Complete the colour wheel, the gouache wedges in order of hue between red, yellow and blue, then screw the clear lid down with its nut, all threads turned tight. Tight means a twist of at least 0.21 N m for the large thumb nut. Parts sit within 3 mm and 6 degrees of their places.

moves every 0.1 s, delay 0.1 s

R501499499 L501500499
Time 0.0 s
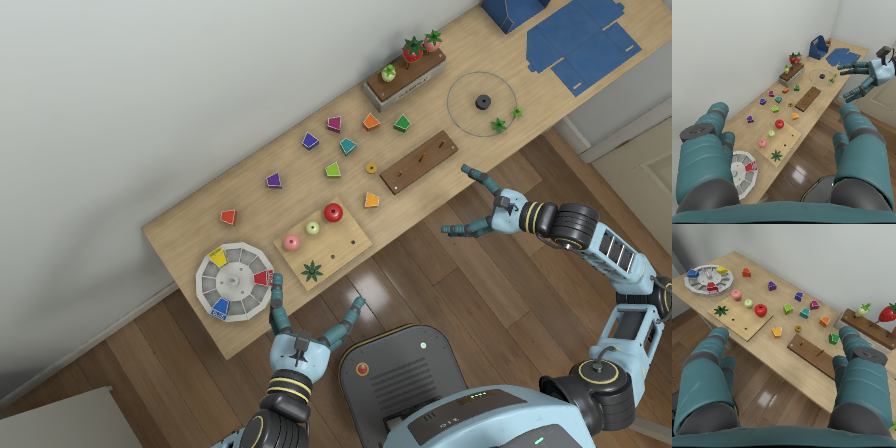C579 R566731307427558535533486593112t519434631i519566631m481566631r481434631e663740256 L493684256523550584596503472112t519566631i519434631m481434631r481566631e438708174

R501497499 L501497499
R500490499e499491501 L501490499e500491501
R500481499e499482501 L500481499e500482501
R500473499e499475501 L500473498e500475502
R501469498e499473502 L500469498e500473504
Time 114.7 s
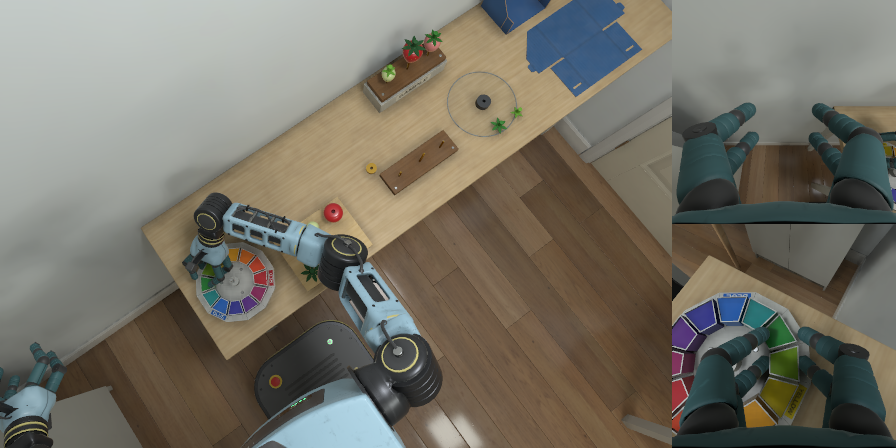C579 R421791275474580446409500542028t519477631i519522631m481523631r481477631e506737276 L358722228453558567582500557058t519537631i519463631m481463631r481537631e409758167

hold
hold
Rt500498500i500503500m500493498r500506498
Rt500488500i500512500m500504499r500495499
Ri500512500m500506499r500493499
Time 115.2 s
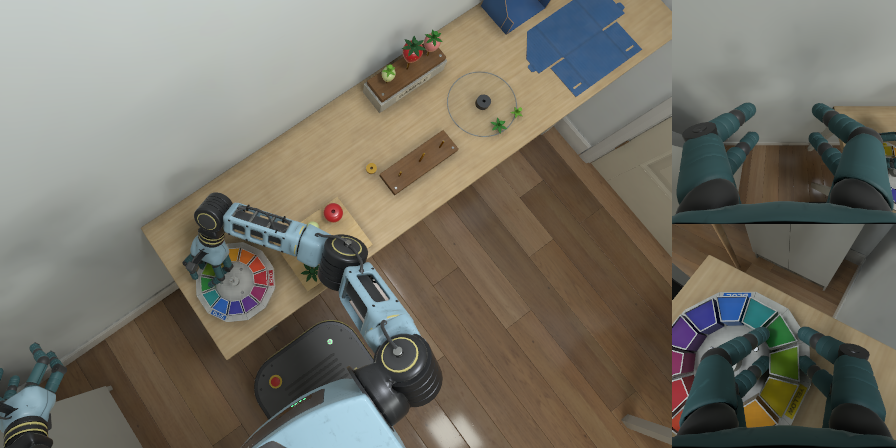C579 R421791275474580446409500542031t519476631i519523631m481523631r481477631e506737276 L358722228453558567582500557058t519537631i519463631m481463631r481537631e409758167

Rm500508499r500491499
Rm500508500r500492500
Rm500507501r500494501
hold
R501495499
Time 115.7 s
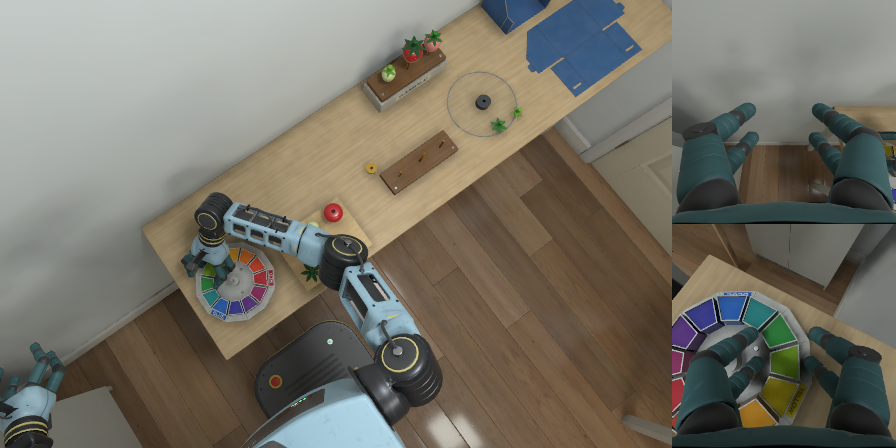C579 R421791275474580446409500542052t519466631i519534631m481533631r481467631e506737276 L358722228453558567582500557058t519537631i519463631m481463631r481537631e409758167

R501489499
R501479500
R501469500
R501460500e504488511
R501455499
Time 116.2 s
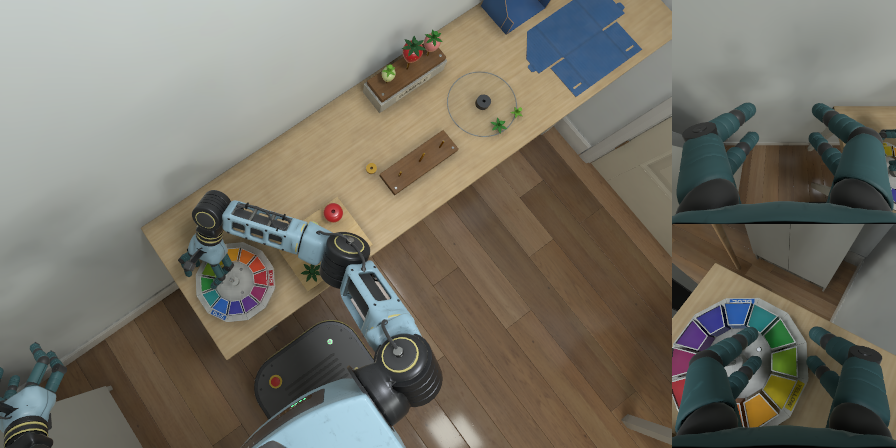C579 R421785275474580446409500542052t519466631i519534631m481534631r481466631e507736277 L358722228453558567582500557058t519537631i519463631m481463631r481537631e409758167

R502465499
R502480499
hold
hold
hold
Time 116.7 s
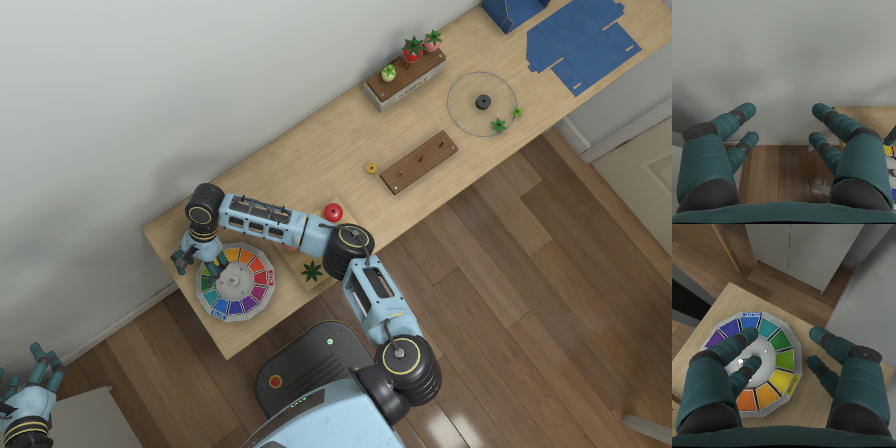C579 R421772275474580446409500542052t519466631i519534631m481534631r481466631e508732280 L358722228453558567582500557058t519537631i519463631m481463631r481537631e409758167

B500498500
B500491500
B499479500
B499465500
B499454500
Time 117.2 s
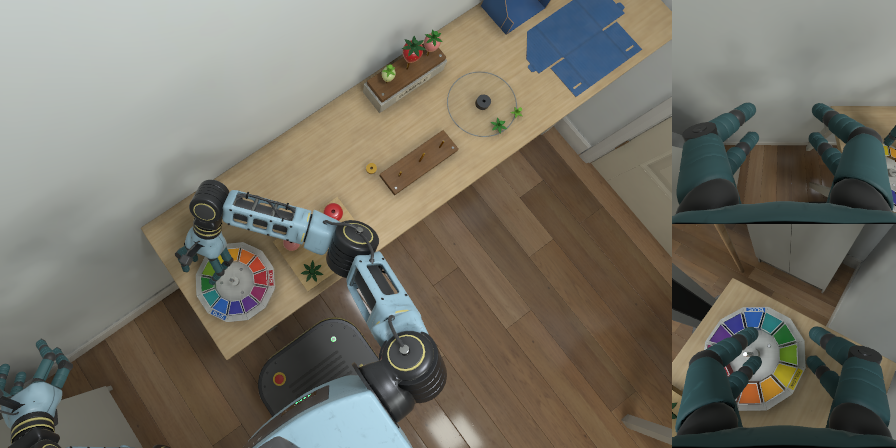C579 R428772279475580446409500542052t519466631i519534631m481534631r481466631e516732285 L364722232454558567582499557058t519537631i519463631m481463631r481537631e416758172

B499446500
B498441500
B498439501
B498439501
B498443500
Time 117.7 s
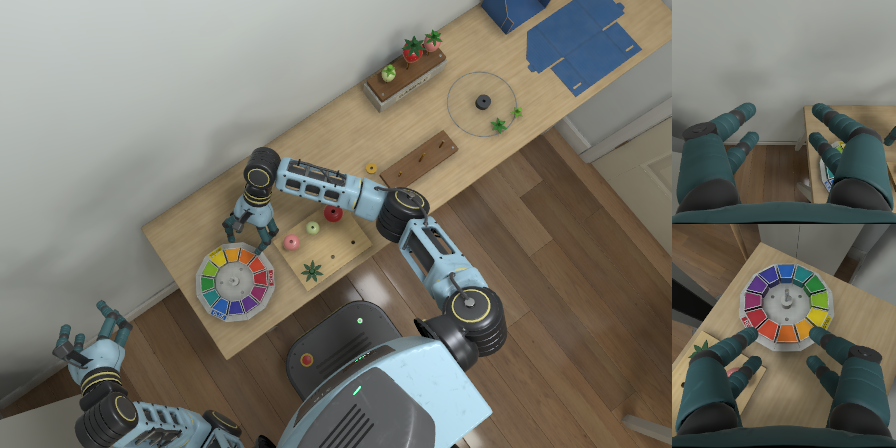C579 R455772298475580446409500542052t519466631i519534631m481534631r481466631e542732303 L392722250453557567582500557058t519537631i519463631m481463631r481537631e443758189

B499450500
B499460500
B499471500
B500484500
hold
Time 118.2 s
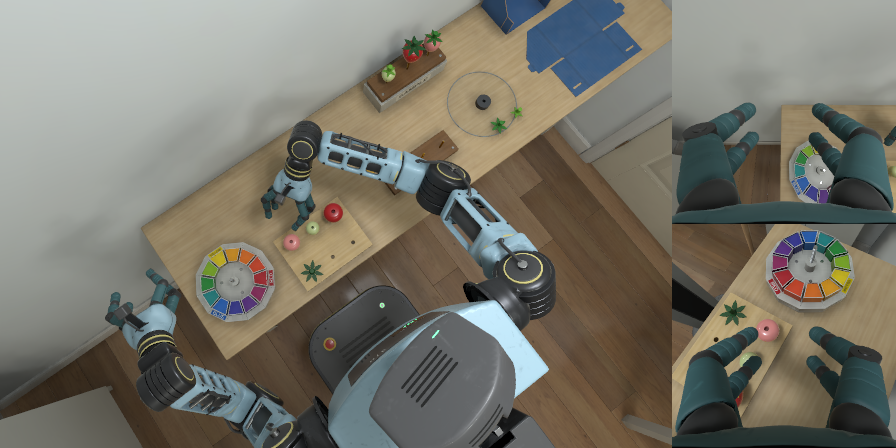C579 R473772309474580445409500542052t519466631i519534631m481534631r481466631e558732314 L409722262453557567582500557058t519537631i519463631m481463631r481537631e459758200

hold
hold
hold
hold
hold
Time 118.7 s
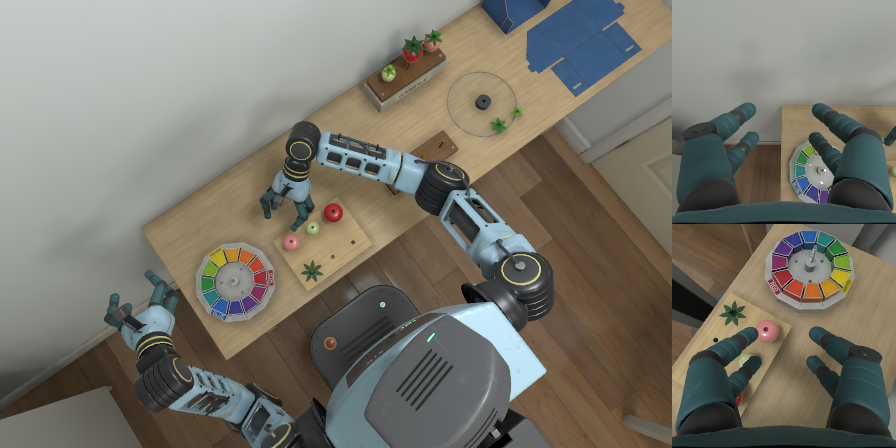C579 R472772309475580446409500542052t519466631i519534631m481534631r481466631e558732314 L408722261453558567582500557058t519537631i519463631m481463631r481537631e459758200

hold
R500499499
hold
hold
hold
R513499514499507501500
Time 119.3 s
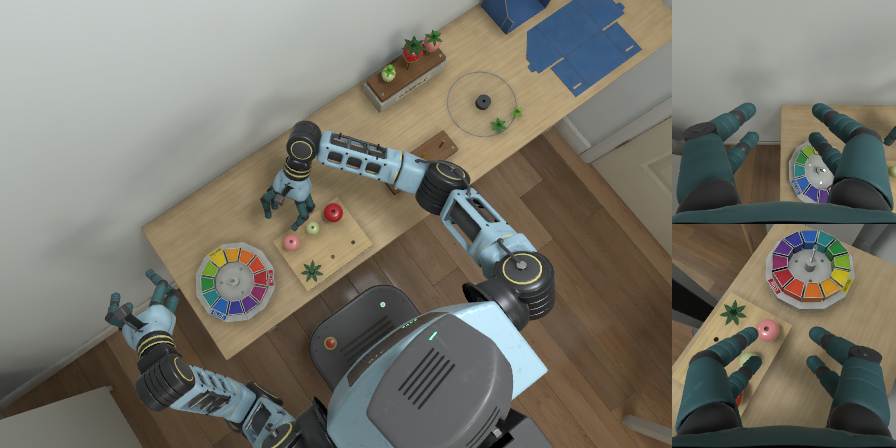C579 R472772309475580446409500542052t519466631i519534631m481534631r481466631e558732314 L408722261453558567582500557058t519537631i519463631m481463631r481537631e459758200

R526499528498515501500
R540500543497522502500
R548500551497526502500
R553499555497529503500
R555499555497530503500
